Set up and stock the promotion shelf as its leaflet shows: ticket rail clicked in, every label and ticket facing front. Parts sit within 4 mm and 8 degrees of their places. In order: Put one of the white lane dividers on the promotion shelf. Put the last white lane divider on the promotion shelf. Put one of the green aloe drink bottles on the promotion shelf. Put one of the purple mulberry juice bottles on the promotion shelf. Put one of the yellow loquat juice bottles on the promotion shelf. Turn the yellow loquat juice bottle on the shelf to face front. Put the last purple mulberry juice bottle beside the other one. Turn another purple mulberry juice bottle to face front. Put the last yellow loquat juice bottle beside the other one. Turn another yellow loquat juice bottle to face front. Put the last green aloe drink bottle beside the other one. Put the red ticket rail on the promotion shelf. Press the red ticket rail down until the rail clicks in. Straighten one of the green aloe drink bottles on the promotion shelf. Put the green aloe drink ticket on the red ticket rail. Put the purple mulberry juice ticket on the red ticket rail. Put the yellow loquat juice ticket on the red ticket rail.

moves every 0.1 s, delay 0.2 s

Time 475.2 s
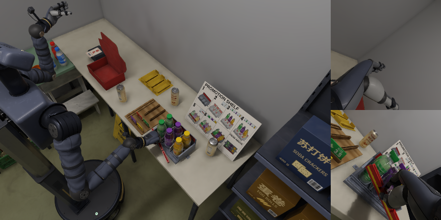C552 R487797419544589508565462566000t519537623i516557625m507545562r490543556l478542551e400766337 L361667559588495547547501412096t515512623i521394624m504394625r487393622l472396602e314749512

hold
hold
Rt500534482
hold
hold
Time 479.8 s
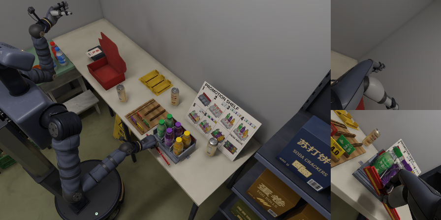C552 R483802415544589508565462566002t517534624i516556625m507545562r490543556l478542551e393765335 L361667559588495547547501412096t515512623i521394624m504394625r487393622l472396602e314749512

R501490500
R502488502
R504488503
R505489505
R507492506
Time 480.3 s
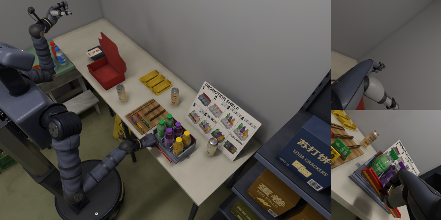C552 R483797415544589508565462566001t516534624i516555625m507545562r490543556l478542551e394764334 L361667559588495547547501412096t515512623i521394624m504394625r487393622l472396602e314749512

R508495507
R508497506
R507498506
R505500504
R503500503
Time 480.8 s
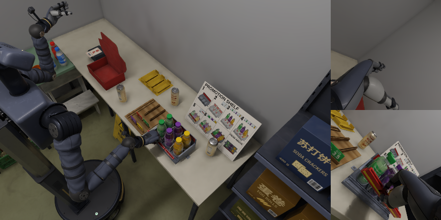C552 R487794418544589508565462566001t516534624i516555625m507545562r490543556l478542551e400765336 L361667559588495547547501412096t515512623i521394624m504394625r487393622l472396602e314749512

R501500501
hold
hold
R501504500
R501508501
R501509501
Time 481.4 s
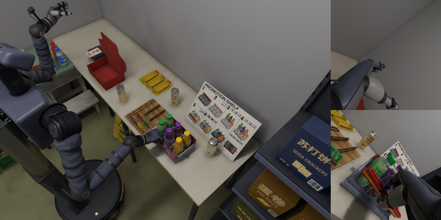C552 R488794419544589508565462566001t516534624i516555625m507545562r490543556l478542551e402766337 L361667559588495547547501412096t515512623i521394624m504394625r487393622l472396602e314749512

R501509501
R500509501
R499509500
R500508500
R500507500
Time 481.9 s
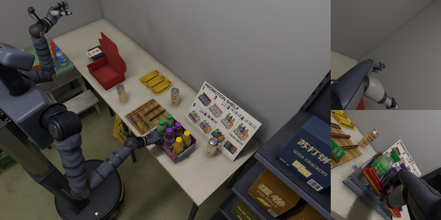C552 R489799420544589508565462566001t516534624i516555625m507545562r490543556l478542551e401767339 L361667559588495547547501412096t515512623i521394624m504394625r487393622l472396602e314749512

R500506500
R500505500
hold
hold
hold
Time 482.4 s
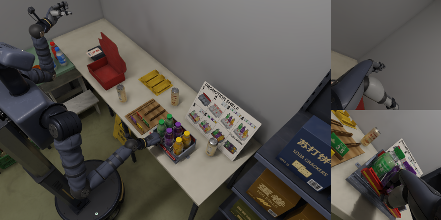C552 R489803420544589508565462566001t516534624i516555625m507545562r490543556l478542551e400767340 L361667559588495547547501412096t515512623i521394624m504394625r487393622l472396602e314749512

R501502500
R501504501
R502505502499500501500
R502505502
R502505502499500501500
R502506502499500501500
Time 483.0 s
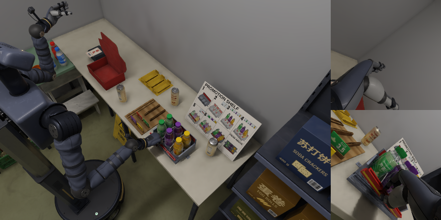C552 R489805420543590507565463567001t516534624i516555625m507545562r490543556l478542551e400768340 L361667559588495547547501412096t515512623i521394624m504394625r487393622l472396602e314749512

R502505501
R501505500499499501500
R500505500
R500504500500499501500
hold
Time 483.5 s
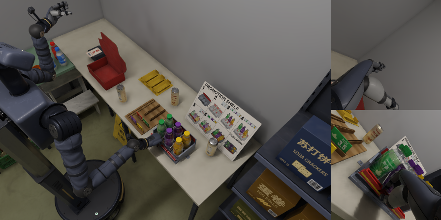C552 R490808421542591506565465568001t516534624i516555625m507545562r490543556l478542551e402768341 L361667559588495547547501412096t515512623i521394624m504394625r487393622l472396602e314749512

hold
R500500500
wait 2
R500501500
R501502500
R501502500
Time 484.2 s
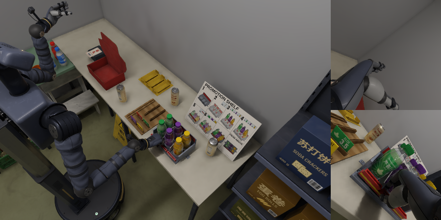C552 R490809421541591506565466568001t516534624i516555625m507545562r490543556l478542551e403768341 L361667559588495547547501412096t515512623i521394624m504394625r487393622l472396602e314749512

R500502500
R500503500
hold
hold
hold
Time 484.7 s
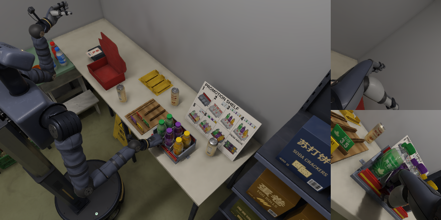C552 R491810421541591506565466568000t514536624i516558626m507545562r490543556l478542551e403768342 L361667559588495547547501412096t515512623i521394624m504394625r487393622l472396602e314749512

R500501500
R500499500
R500498500
R500498500
R501498500500501500500
hold
R500499501
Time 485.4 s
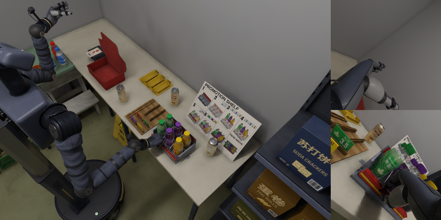C552 R491809421541591506565466568001t515536624i516557626m507545562r490543556l478542551e403768341 L361667559588495547547501412096t515512623i521394624m504394625r487393622l472396602e314749512

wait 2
R500500500
hold
R500501500
hold
R499502500
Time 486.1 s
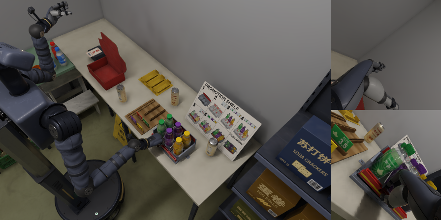C552 R491809421541591506566466568001t515536624i516557626m507545562r490543556l478542551e403769342 L361667559588495547547501412096t515512623i521394624m504394625r487393622l472396602e314749512

R499502500
R500502499
R500502499t503514495
R500502499
hold
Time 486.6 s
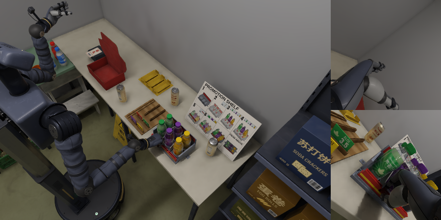C552 R491810422541591506566466568000t515536624i516558626m507545562r490543556l478542551e402769342 L361667559588495547547501412096t515512623i521394624m504394625r487393622l472396602e314749512

hold
R500500500
R500498500501501499500
R500498500501501498500
R499498500500500497500
R499499500499500497500
R499501500499500497500
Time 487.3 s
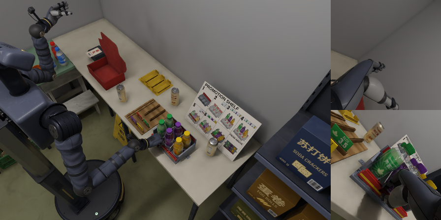C552 R491809421542590506566465567001t515536624i516558626m507545562r490543556l478542551e401769343 L361667559588495547547501412096t515512623i521394624m504394625r487393622l472396602e314749512

R500502500
R500502500499500499500
R500502500499500499500
R500503499
hold
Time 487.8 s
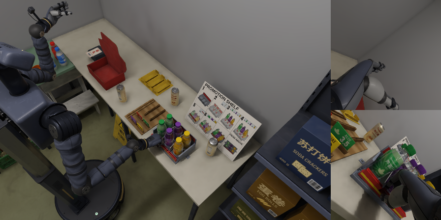C552 R491810421546589504564464567001t515536624i516557626m507545562r490543556l478542551e399770344 L361667559588495547547501412096t515512623i521394624m504394625r487393622l472396602e314749512

hold
hold
R500501500501500500500t503511497i503483494
R500500500503501499500t503509498i503485495
R501500500504501499500t503508498i502487495
R501500501504501499500t503507498i502488496
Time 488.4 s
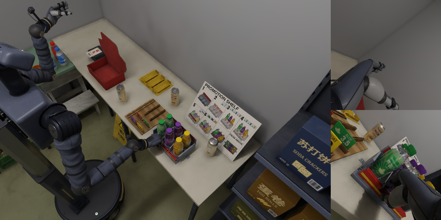C552 R491810421547588505564463567001t515536624i516558626m507545562r490543556l478542551e398770345 L361667559588495547547501412096t515512623i521394624m504394625r487393622l472396602e314749512

R502501501503501499500
R502501501503501499500t503506498i502489496
R501501501502500499500i501489496 L500500500
R500501501m500500501
R500502500t503506499i501490497l501500501
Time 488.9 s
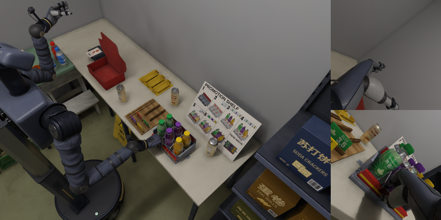C552 R491810422548587509565458563001t515535624i517558626m507545562r490543556l478542551e396771346 L361667559588495547547501412096t515512623i521394624m504394625r487393622l472396602e314749512

Rr500500501
hold
Rt503505499m500499501
hold
Rl500499500
Rt503504499i501492497
R500501499t501501500i500497499l501500500
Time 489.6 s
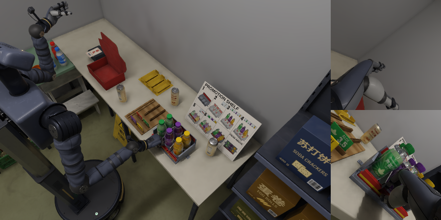C552 R491811422548587509564458564001t515535624i516559626m507544564r490543557l478541552e396771346 L361667559588495547547501412096t515512623i521394624m504394625r487393622l472396602e314749512

Rt500499500i500501500l500501500
Rt500497500i500502500
Rt500496500i500503500
R500500500t500496500i499503500
Ri499504500
Rt501500500i499503499m500500502r500498503l501498503
Ri500501499m500499507r500499503l501497505
R499500500r500498506l500499504
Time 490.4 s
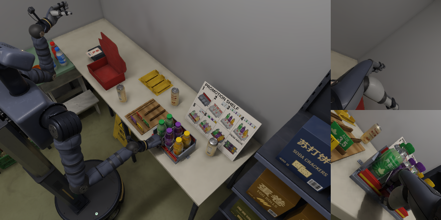C552 R491811422549587509564457564008t514530624i515563626m507544564r490543557l478542551e395771346 L361667559588495547547501412096t515512623i521394624m504394625r487393622l472396602e314749512

R499500499t500500501m499500504r500500504l500500502
R499500499i500499500m499501503r500500503l500500502
R499499499m500500502r500500502
R499493499m500500502r500500502
R499488498501500501500m500500502l500500502
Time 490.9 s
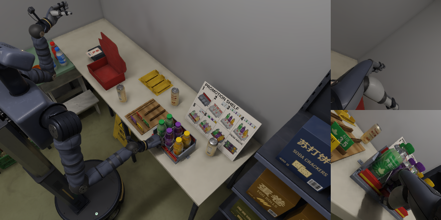C552 R491811422549587509564457564008t515530624i515564626m506544571r490541563l478540556e395771346 L361667559588495547547501412096t515512623i521394624m504394625r487393622l472396602e314749512

R499490497502500505500r500499501
R499496495503499508500r500499501l501500501
R500499494504498508500m500500501r500499501
R499501493504499508500l501499501
R499500495503499507500
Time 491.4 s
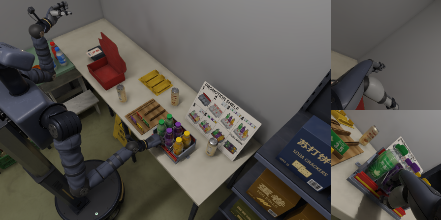C552 R490807420543590512567460563008t515531625i516563626m506544574r490541565l478540559e399768341 L361667559588495547547501412096t515512623i521394624m504394625r487393622l472396602e314749512

R499500497502499505500
R500504498
R500508499
R500510500
R500512500
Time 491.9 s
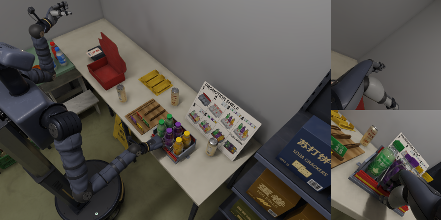C552 R489808418533593517569464562008t515531625i516563625m506544574r490540566l479539560e404764335 L361667559588495547547501412096t515512623i521394624m504394625r487393622l472396602e314749512

R500514500
R500517500
R501519500i500499500
R501520500
R501521500
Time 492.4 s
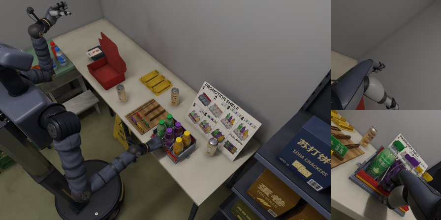C552 R489808418535592519568461562008t515531625i515564625m506544574r490540566l479539560e403765336 L360667559588495547547501412096t515512623i521394624m504394625r487393622l472396602e314749512

R501519500
R501513500
R501505500
R501497501i500498501
R501489501i500498500
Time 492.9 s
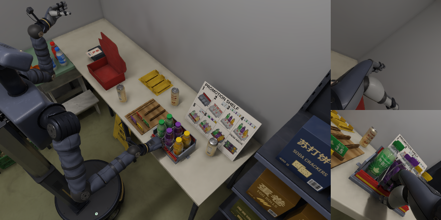C552 R489808418536592519568461561008t515530625i515565625m506544575r490540566l479539560e403765336 L360667559588495547547501412096t515512623i521394624m504394625r487393622l472396602e314749512

R501489500
hold
Ri500501500
hold
R499499500t500497500i500504500
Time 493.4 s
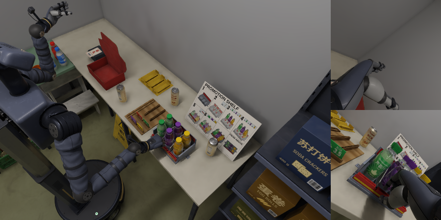C552 R489805418533593517569464562007t515530625i515562625m506544574r490540566l479539560e405764334 L361667559588495547547501412096t515512623i521394624m504394625r487393622l472396602e314749512

R493495502501501502500t500488500i500512500
R487490504502504504500t500486500i500514500
R484488505504507506500
R485487505506508508500
R486487506508510510500
